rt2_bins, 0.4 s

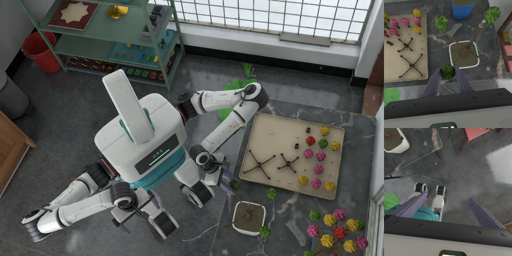R 300 -199 329, 0 0 -100, 0 -100 0, 128. L 396 163 194, 40 23 -89, 58 -82 5, 40. Base. Camera 865 -186 1671, -47 23 -85, 63 76 -14

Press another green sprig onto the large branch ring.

0 128 128 128 128 128 128 0 127 128 114 125 115 126 253 128 128 128
